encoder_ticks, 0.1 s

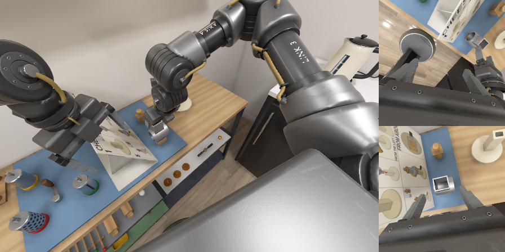R joints 111 18 -111 125 -67 -21 0, 516 -97 206, 48 13 -87, 27 -96 0, 83. L joints 147 13 -125 130 -29 25 -114, 373 59 326, 2 -20 -98, 61 -78 18, 110. Torso joints 740. Base. Camera 118 -34 630, 57 -28 -77, -45 -90 0
3311,2248,790,3466,1285,1808,2042,83,3716,2192,628,3522,1714,2334,756,110,740,0,0,2048

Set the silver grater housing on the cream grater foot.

3260,2245,775,3413,1309,1772,1987,83,3715,2191,627,3520,1714,2336,755,110,740,0,0,2048
